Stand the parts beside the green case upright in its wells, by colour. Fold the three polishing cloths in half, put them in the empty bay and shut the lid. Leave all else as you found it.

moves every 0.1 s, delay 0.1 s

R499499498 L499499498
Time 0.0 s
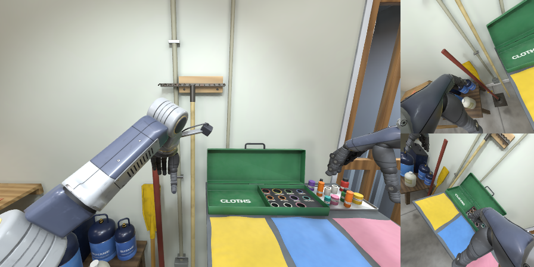C513 R589551334500600500467500595096t515488623i521606624m504606625r487607622l472604602e617565275 L477567366500600500533500406096t515512623i521394624m504394625r487393622l472396602e438554291 E481513

E489509
E464530
E434556
E414573
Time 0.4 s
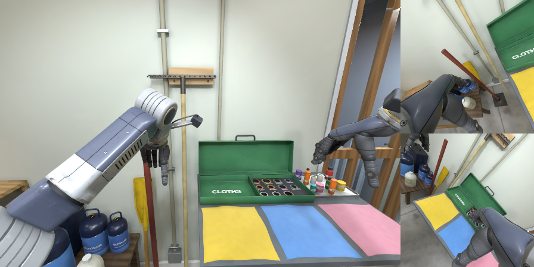C519 R575548344500600500456500590096t515488623i521606624m504606625r487607622l472604602e610562289 L459564361500600500545500410096t515512623i521394624m504394625r487393622l472396602e431552282 E474519

E413574
E435555
hold
hold
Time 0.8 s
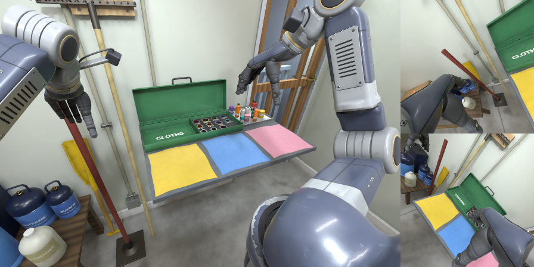C534 R535542361500600500430500572096t515488623i521606624m504606625r487607622l472604602e585556320 L420557343500600500570500428096t515512623i521394624m504394625r487393622l472396602e417545258 E456534

hold
hold
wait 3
E510511
E534536
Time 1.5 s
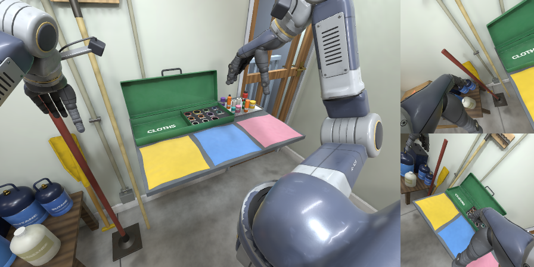C535 R533541362500600500429500571096t515488623i521606624m504606625r487607622l472604602e584556321 L418557341500600500571500429096t515512623i521394624m504394625r487393622l472396602e416545257 E455535

E562566
E582588
E583589
E563569
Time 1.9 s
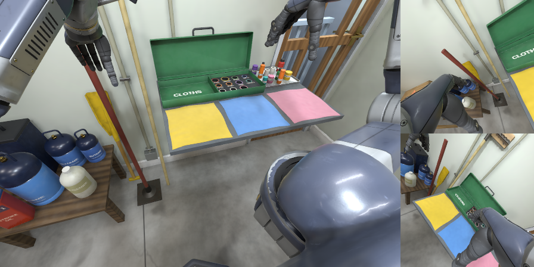C551 R568535351500600500451500587096t515488623i521606624m504606625r487607622l472604602e606549298 L452551362500600500549500413096t515512623i521394624m504394625r487393622l472396602e427538281 E470551

hold
hold
hold
hold
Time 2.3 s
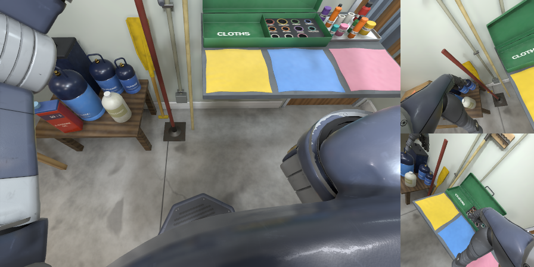C562 R588531340500600500466500594096t515488623i521606624m504606625r487607622l472604602e616545282 L475547370500600500534500406096t515512623i521394624m504394625r487393622l472396602e437535295 E480562

hold
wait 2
B501498499
B503494497
B506487495
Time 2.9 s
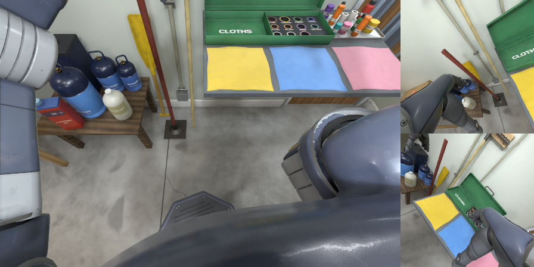C562 R588531340500600500466500594096t515488623i521606624m504606625r487607622l472604602e617545282 L475547370500600500534500406096t515512623i521394624m504394625r487393622l472396602e439534296 E480562

B509480492
B512473489
B514467486
B517461484
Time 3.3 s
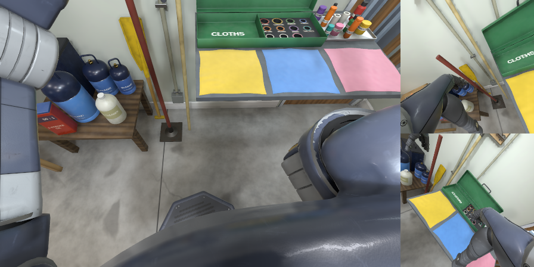C562 R588531340500600500466500594096t515488623i521606624m504606625r487607622l472604602e619545283 L476547371500600500534500406096t515512623i521394624m504394625r487393622l472396602e441534297 E480562

B519456482
B521452480
B522448478
B524444476
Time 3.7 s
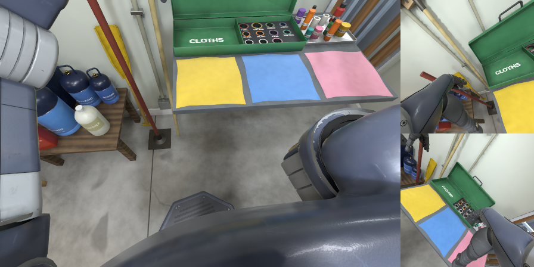C562 R588531340500600500466500594096t515488623i521606624m504606625r487607622l472604602e620545283 L476547371500600500534500406096t515512623i521394624m504394625r487393622l472396602e441534298 E480562

B525441476
B526440475
B526439474
B526439474
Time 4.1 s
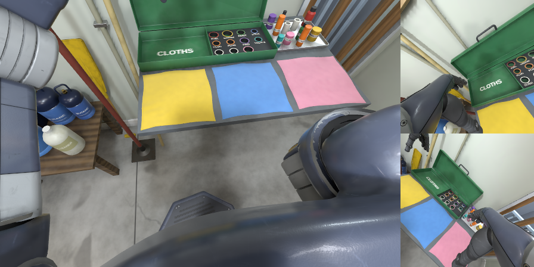C562 R588531340500600500466500594096t515488623i521606624m504606625r487607622l472604602e620545283 L476547370500600500534500406096t515512623i521394624m504394625r487393622l472396602e441534298 E480562

B526439475
B525441476
B524443477
B523446477
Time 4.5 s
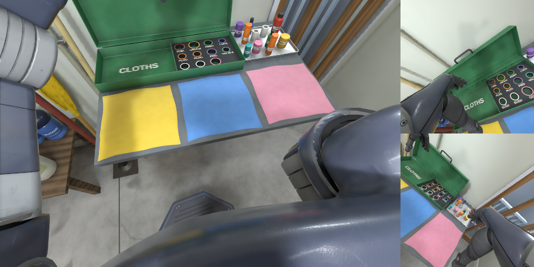C562 R588531340500600500466500594096t515488623i521606624m504606625r487607622l472604602e619545282 L475547370500600500534500406096t515512623i521394624m504394625r487393622l472396602e440534298 E480562

B522450479
B520454481
B518459483
B515465485
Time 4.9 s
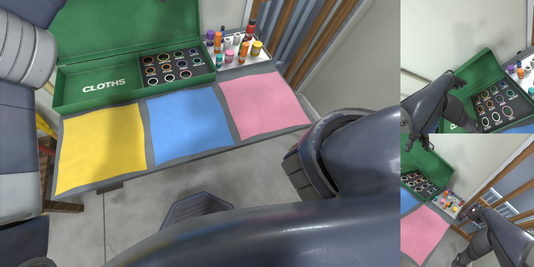C562 R588531340500600500466500594096t515488623i521606624m504606625r487607622l472604602e618545282 L475547370500600500534500406096t515512623i521394624m504394625r487393622l472396602e439534296 E480562

B513471488
L498499497 B510477490
B507484493
B504490496
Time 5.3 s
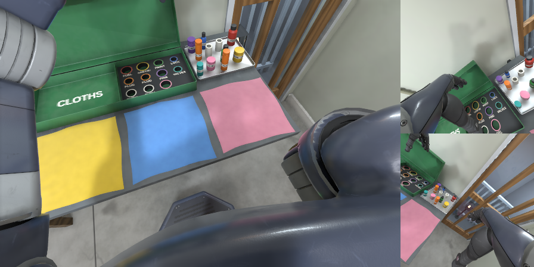C562 R588531339500600500466500594096t515488623i521606624m504606625r487607622l472604602e616545281 L475547370500600500534500406096t515512623i521394624m504394625r487393622l472396602e437534295 E480562

hold
hold
hold
E505488
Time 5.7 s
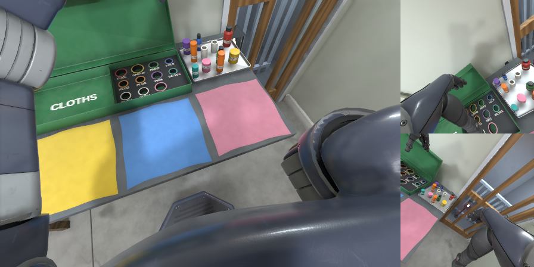C562 R588531340500600500466500594096t515488623i521606624m504606625r487607622l472604602e616545282 L475547370500600500534500406096t515512623i521394624m504394625r487393622l472396602e437534295 E480562

E515463
E525437
E530425
E526437
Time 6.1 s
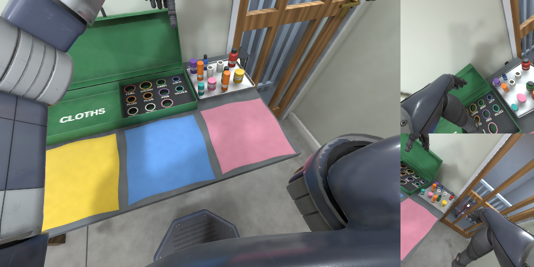C552 R595535331500600500473500596096t515488623i521606624m504606625r487607622l472604602e619549271 L485550370500600500527500404096t515512623i521394624m504394625r487393622l472396602e442538297 E484552

hold
hold
hold
hold
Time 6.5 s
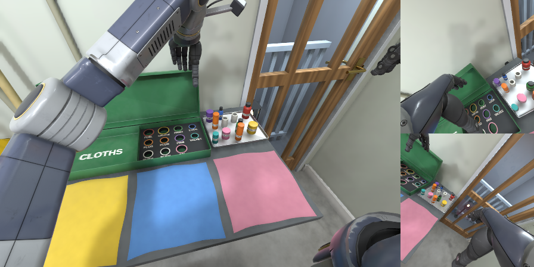C542 R602539323500600500479500598096t515488623i521606624m504606625r487607622l472604602e622553261 L495554369500600500521500402096t515512623i521394624m504394625r487393622l472396602e447542299 E488542

hold
hold
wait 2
Ri501500500r500494501l500499500
Ri502500500m501500500r500467498l502482507
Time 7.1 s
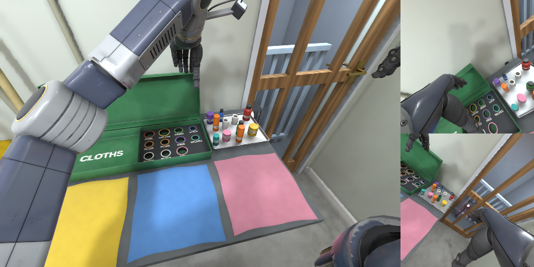C542 R602539323500600500480500598096t515488623i521606624m504606625r487605622l472604602e622553261 L495554369500600500521500402096t515512623i521394624m504394625r487393622l472396602e447542299 E488542

Rm502500500r502439474l505451500
Rm502500500r502445453l507438474
Ri501500500r504471452l505457454
Rr502493474l503486462
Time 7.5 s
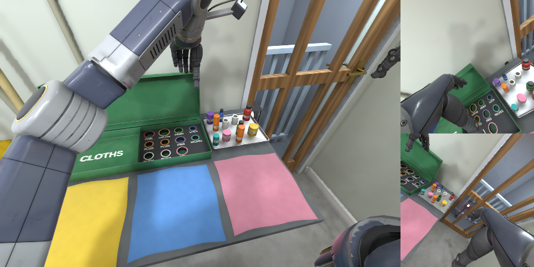C542 R602539323500600500480500598096t515488623i523605624m506606625r490541579l478539580e622553261 L495554368500600500521500402096t515512623i521394624m504394625r487393622l472396602e447542299 E488542

Rr500499492l501500481
Rr500500495l501501493
R498500499t500507501i500490501m500493500r500501495 L497500498
R495501501t500512501i500485501m500488500e500499498 L494500496500501500500
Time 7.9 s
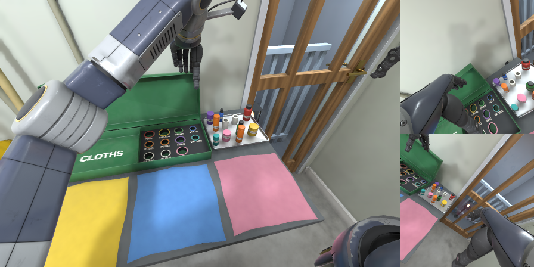C542 R602539323500600500480500598096t515489623i524602625m506605625r490540567l479539560e622553261 L495554368500600500521500402096t515512623i521394624m504394625r487393622l472396602e447542299 E488542

R491504504t500512501i500487500m500488500e500497496 L489502494500503500500
R486508507t500513500i500489500m500488500e501499493 L482504491500504500500
R480512511t500513500i500488500m500488500e501498493 L474506487500506500500
R475516515t500512500i500495500m500488500e500500501 L466508483500508500500
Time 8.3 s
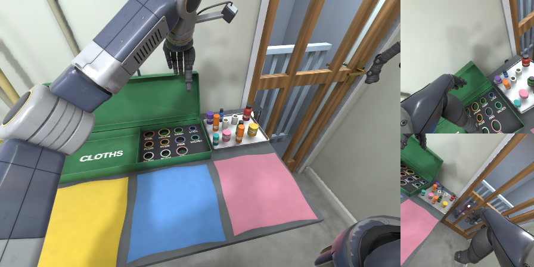C542 R598542326500600500480500598070t515504624i524587625m506590625r490540566l479539560e622552259 L489556366500600500516500401096t515512623i521394624m504394625r487393622l472396602e440544299 E488542

R472519518t500505500i500495500m500495500e499504510 L461509481500509500500
R471520520t500504500m500495500 L460509481499510499500
R471520519t500505500i500496500m500498500 L461509481499510499500
R471519518t500501500i500499500m500498500 L462508481500510500500
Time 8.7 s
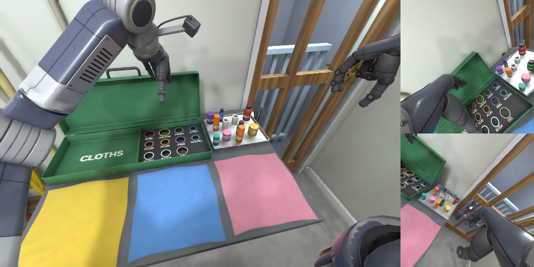C542 R584552336500600499480501598051t515514624i524580625m506580625r490540566l479539560e622554264 L470560357500600500499500400096t515512623i521394624m504394625r487393622l472396602e416554295 E488542

R472519518t500505500i500497500m500497500 L462508481500509501500e464517483
R471519518t500499500i500501500m500499500 L461509481499509500500e466517481
R471519519i500501500 L461509481499510500500e468519479
R471519519 L461509481499510500500e471519479
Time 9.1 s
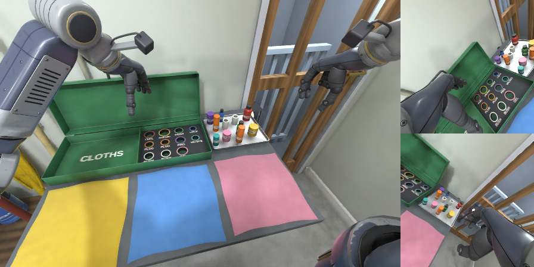C542 R572561345500600499480501598049t515515624i524579625m506579625r490540566l479539560e620556273 L453565349500600501485501401096t515512623i521394624m504394625r487393622l472396602e400563287 E488542

R471519519e492501521 L461509481499509500500e474519477
R471519519e491500521 L461509481500509500500e477519476
R471519518e489505525 L461509481500510500500e479518476
R472520518e487511527 L461509481499510500500
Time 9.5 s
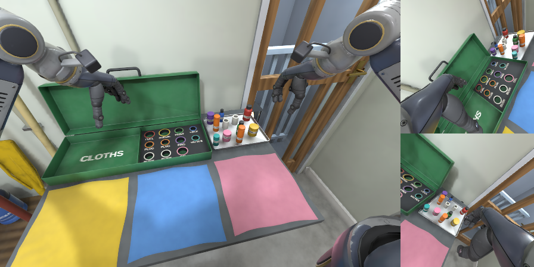C542 R559570354500600499480501598050t515514624i524579625m506579625r490540566l479539560e616557283 L436569341500600501470500405096t515512623i521394624m504394625r487393622l472396602e390572276 E488542

R472519519 L461509482499509500500
R472520519 L462509482500509500500
R471520519 L462509481500510500500e485510473
R471519518 L462509481500510500500e483504468
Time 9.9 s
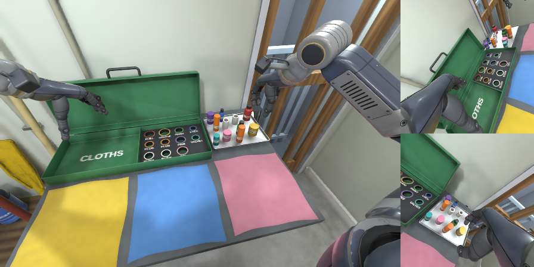C542 R546579363500600499479501598050t515514624i524579625m506579625r490540566l479539560e609560294 L419573333500600500456500410096t515512623i521394624m504394625r487393622l472396602e383578264 E488542

R474517517 L464508482500508500500e488505474
R479514514 L471506485500507500500e494506484
R485511510 L479505490500506500500e496503489
R491507506 L487503493e496498491
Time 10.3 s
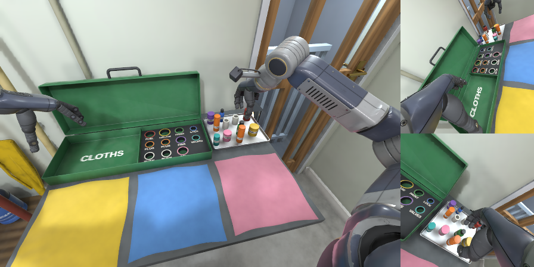C542 R537586370500600499480501598050t515514624i524579625m506579625r490540566l479539560e604561301 L406576327500600501446501416096t515512623i521394624m504394625r487393622l472396602e379580255 E488542

R496503503 L494501495499501500500e497497494
L499499497
hold
hold
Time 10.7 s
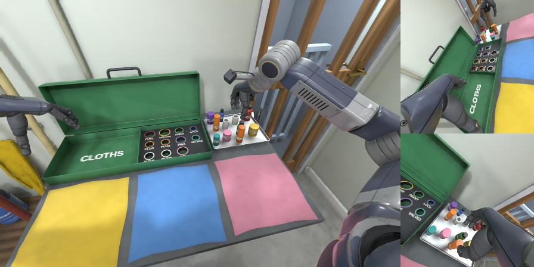C542 R536587371500600500480500598050t515514624i524579625m506579625r490540566l479539560e602562302 L404577326500600500445500416096t515512623i521394624m504394625r487393622l472396602e378580253 E488542

L500500499
hold
hold
R501499498
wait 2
R501499499
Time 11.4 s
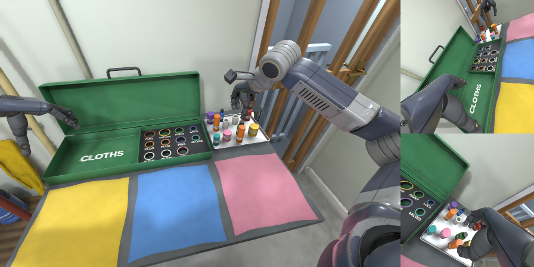C542 R536587370500600500480500598050t515514624i524579625m506579625r490540566l479539560e603562302 L404577326500600500445500416096t515512623i521394624m504394625r487393622l472396602e378580253 E488542

hold
Rt500501500m500499500
R501500499500499500500t500509499i500496499m500496499r500500499l500500499
R501501499500497500500t500503500i500497500m500497500r499500500l500499500
R502503500501494500500t500506500i500496500m500497500l500499500
R503504500501491500500t501515497i499492499m500492498r500500498l500500498
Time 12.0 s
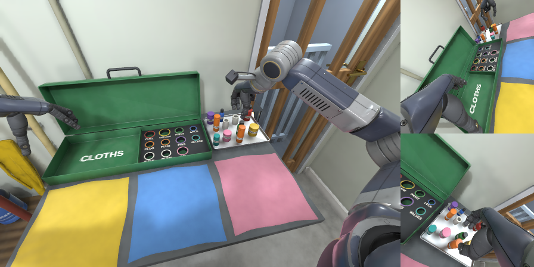C542 R536587371500600500475500597042t515519624i524576625m506576625r490540566l479539559e603563301 L404577326500600500445500416096t515512623i521394624m504394625r487393622l472396602e378580253 E488542

R504505499500488500500t500502500i500499500m500498500r501500500l500501500
R504506500500487500500t500495501m500501501r500500501l500500501
R505507501500487500500
R505507500500487500500
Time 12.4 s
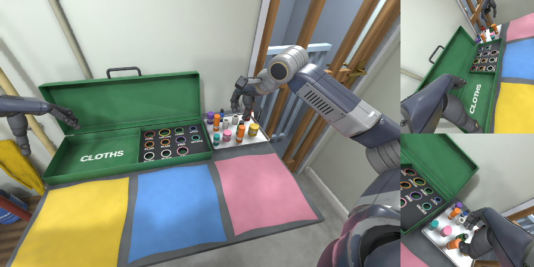C542 R538590371500600500457500590039t515520625i523575625m506574626r490540566l478539560e605568300 L404577326500600500445500416096t515512623i521394624m504394625r487393622l472396602e378580253 E488542

R504507500500486500500e502509497
R504507500500486500500e501508498
R504507500500487500500e500508499
R504506500500487500500e499508500
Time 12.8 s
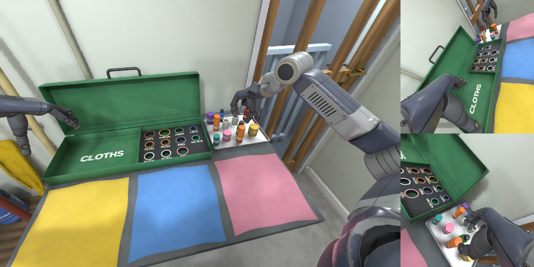C542 R540594372500600500439500579041t515519625i524575625m506574626r490540566l478539560e605572299 L404577326500600500445500416096t515512623i521394624m504394625r487393622l472396602e378580253 E488542

R504506500500487500500e498508501
R504506500500487500500e497508502
R505507500500486500500e497507502
R504509500500487500500
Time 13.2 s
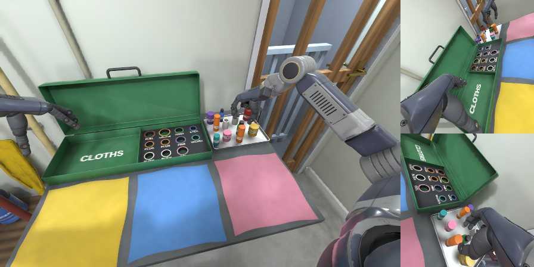C542 R542597372500600500424500564041t515519625i524575625m506574626r490540566l478539560e605575299 L404577326500600500445500416096t515512623i521394624m504394625r487393622l472396602e378580253 E488542

R503514500500490500500
R502518500500493500500
R502521499
R501519499500499500500
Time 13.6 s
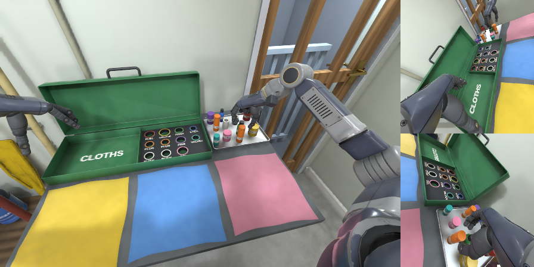C542 R542605372500600500417500556041t515519625i524575625m506574626r490540566l478539560e604580299 L404577326500600500445500416096t515512623i521394624m504394625r487393622l472396602e378579253 E488542

R500513499
R500506499
R500502499
hold
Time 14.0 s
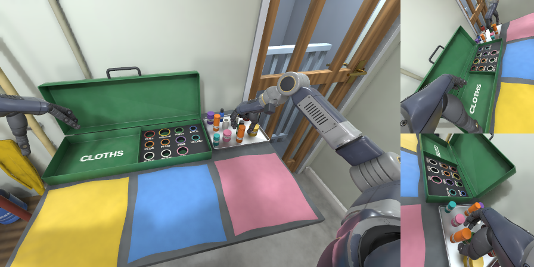C542 R543609372500600500417500555041t515519625i524575625m506574626r490540566l478539560e604582298 L404577326500600500445500416096t515512623i521394624m504394625r487393622l472396602e378579253 E488542

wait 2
Rt500506499i500496500m500494499
hold
Rt500506500i500495500m500495500
Ri500496500m500496500
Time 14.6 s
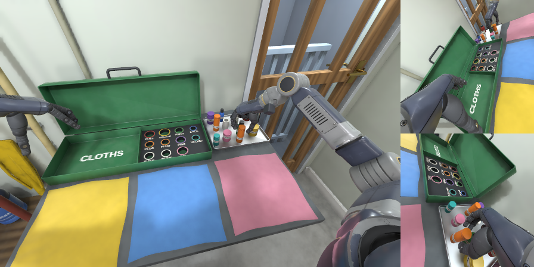C542 R542609372500600500417500555032t515524624i524571625m506569625r490540566l478539560e604582298 L404577326500600500445500416096t515512623i521394624m504394625r487393622l472396602e378580253 E488542

Rt500503500i500496500m500496500
Rt500504500i500496500m500495500
Rt500504500i500496500m500496500
Rt500504500i500496500m500495500
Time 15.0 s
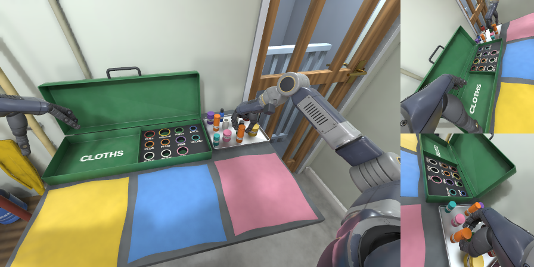C542 R542609372500600500417500555023t515527624i524567625m506564625r490540566l478539560e604582298 L404577326500600500445500416096t515512623i521394624m504394625r487393622l472396602e378579253 E488542

Rt500501500i500499500m501500500
Rt500507498i500498499m500498499r500500499l501500499
Rt501514496i499495498m500495497r500500497l501500497
Rt501518495i499492498m499492497
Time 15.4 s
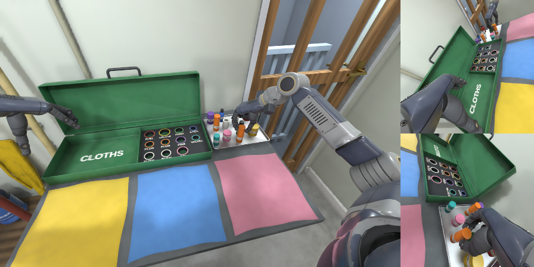C542 R542609372500600500417500555021t515529624i524566625m506564625r490540566l479539559e604582298 L404577326500600500445500416096t515512623i521394624m504394625r487393622l472396602e378580253 E488542

Rr500500497l501500497
Ri499491498m500492497r500500497l501501497
hold
Rr500500497l500500498
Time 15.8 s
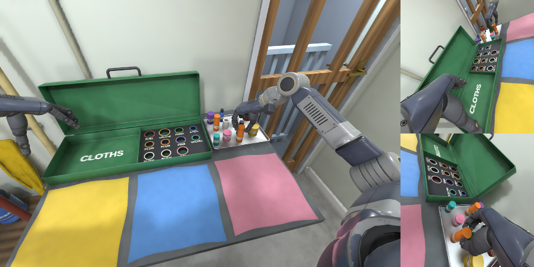C542 R542609372500600500417500555019t515530624i524566625m506563625r490540562l479539555e604582298 L404577326500600500445500416096t515512623i521394624m504394625r487393622l472396602e378579253 E488542

Rt502516495r500501497l500500498
R501497498
R501494498
R500488499r500501498l500501498e500491503
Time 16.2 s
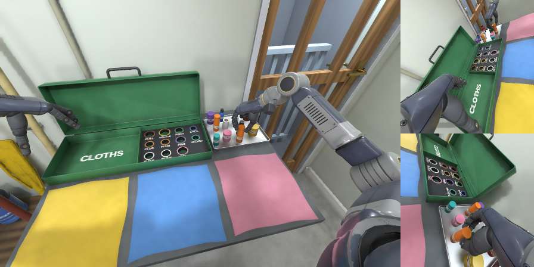C542 R543608372500600500417500555019t515530624i524566625m506563625r490541559l479540553e604582298 L404577326500600500445500416096t515512623i521394624m504394625r487393622l472396602e378580253 E488542

R499480499e500486504
R498472499e499485505
R496467499r500501499l500501499e497480508
R488470498500502500500
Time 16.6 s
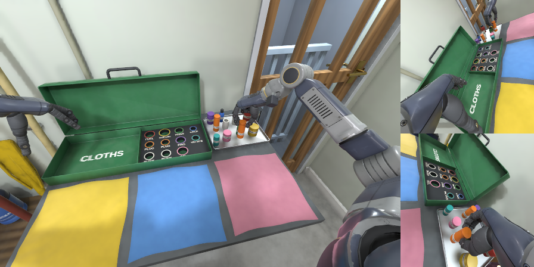C542 R542598372500600500417500555019t515530624i524566625m506563625r490541557l478541551e603575300 L404577326500600500445500416096t515512623i521394624m504394625r487393622l472396602e378580253 E488542

R476480497500504500500
R466490495500505500500i498490497r499501499
R460496495500505500500
R458499494500505500500e483493515
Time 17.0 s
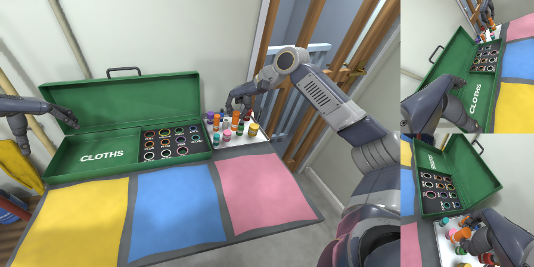C542 R530591371500600500420500560019t515530624i524566625m506563625r490542556l478541551e598570306 L404577326500600500445500416096t515512623i521394624m504394625r487393622l472396602e378580253 E488542

R458500494501506500500e482491515
R458499494501506501500e479491516
R457499494500506501500e476491517
R458499495500506500500e474489516
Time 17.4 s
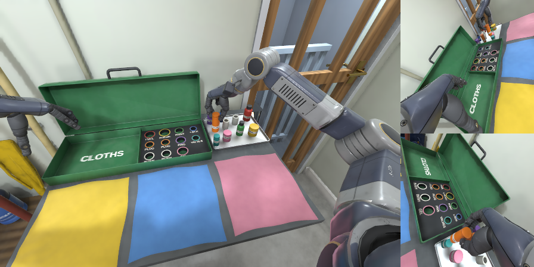C542 R511592369500600500426500567019t515530624i524566625m506562625r490543556l478541551e590567312 L404577326500600500445500416096t515512623i521394624m504394625r487393622l472396602e378580253 E488542

R458499495501506500500
R458499494501506501500
R458500494500506500500
R458499495500506500500e465491513
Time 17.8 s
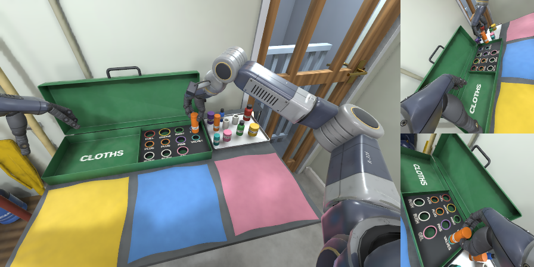C542 R492591367500600500432500574019t515530624i524566625m506562625r490543556l478541551e577562319 L404576326500600500445500416096t515512623i521394624m504394625r487393622l472396602e378579253 E488542

R458499495500505500500e463488511
R458499494500505500500
R458499494501506501500
R458499495501506501500
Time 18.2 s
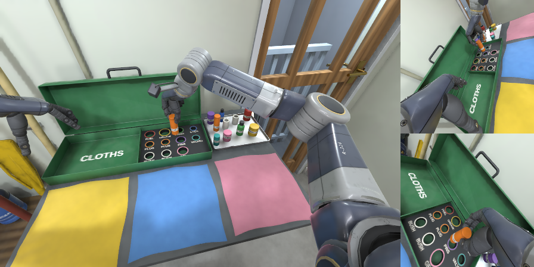C542 R472591365500600500439501579019t515530624i524566625m506562625r490543556l478541551e560558323 L404577326500600500445500416096t515512623i521394624m504394625r487393622l472396602e378579253 E488542

R459499495500506500500e457492502
R462503494500505500500
R469509495501504501500
R480517497501503501500
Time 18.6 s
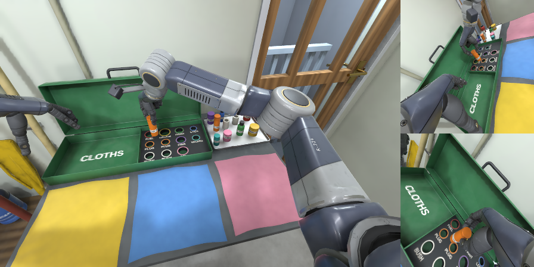C542 R455592363500600500446501584019t515530624i524566625m506562625r490543556l478541551e543557323 L404577326501600500445500416096t515512623i521394624m504394625r487393622l472396602e378580253 E488542

R492522499
R500521499
R502514499
R502507499e501500500
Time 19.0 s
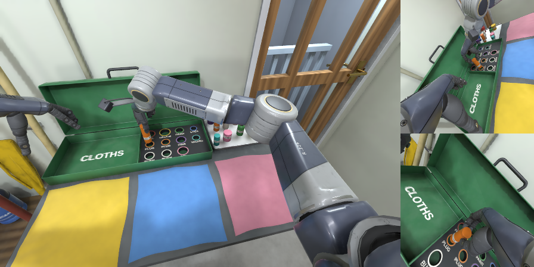C542 R451601363500600500448500585019t515530624i524566625m506562625r490543556l478541551e542562323 L404577326500600500445500416096t515512623i521394624m504394625r487393622l472396602e378580253 E488542

Re500498500
R501499499
hold
R501499499
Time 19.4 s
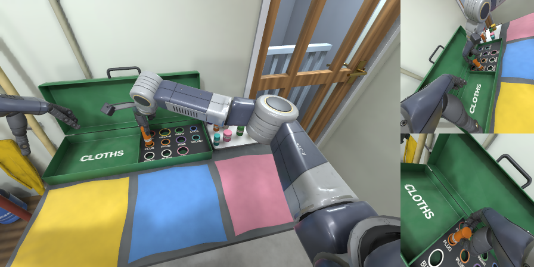C542 R451603363500600500447500585019t515530624i524566625m506562625r490543556l478541551e542561323 L404577326501600500445500416096t515512623i521394624m504394625r487393622l472396602e378579253 E488542

hold
R502499499
R502501499
R502503499
R501504499
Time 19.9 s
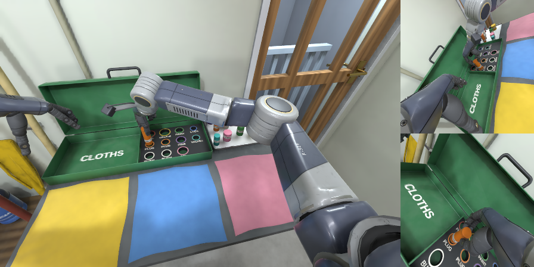C542 R451603363500600500447500585019t515530624i524566625m506562625r490543556l478541551e542562323 L404577326501600500445500416096t515512623i521394624m504394625r487393622l472396602e378579253 E488542

R501504499
R501504499
R501504499
R502504499
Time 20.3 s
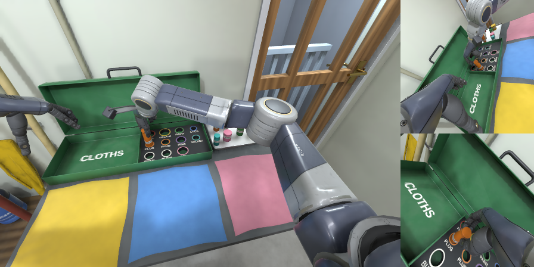C542 R451606363500600500447500585019t515530624i524566625m506562625r490543556l478541551e542563323 L404577326501600500445500416096t515512623i521394624m504394625r487393622l472396602e378579253 E488542

R502504499
R501504499
R501504499
R501503499
